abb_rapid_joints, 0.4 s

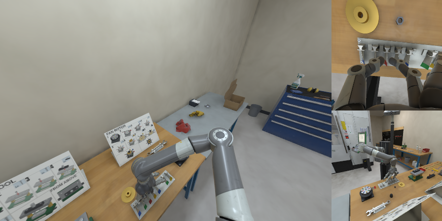R joints 6 73 77 125 121 -83 -10, 308 351 67, 0 0 -100, 86 -50 0, 10, tips 0 -18 176, 30 125 157, 0 15 178, -30 125 157. Torso joints 847. Base. Camera 27 175 877, 82 17 -54, 20 -98 0
MoveAbsJ [5.8,73.3,76.7,124.9,120.5,-82.7,-10.0], vmax, fine, tool0;
g_MoveTo 10.0;
Set_thumb [0.0,-17.9,175.9];
Set_index [30.3,124.6,156.9];
Set_middle [0.0,15.4,178.1];
Set_ring [-30.3,124.7,156.8];
Set_torso [847.2];
Set_base [0.0,0.0,0.0];

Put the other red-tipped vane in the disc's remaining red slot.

MoveAbsJ [5.9,73.6,76.3,125.0,119.9,-82.3,-9.8], vmax, fine, tool0;
g_MoveTo 10.2;
Set_thumb [0.0,-18.0,175.8];
Set_index [30.3,125.0,156.9];
Set_middle [0.0,15.3,178.0];
Set_ring [-30.3,124.8,156.7];
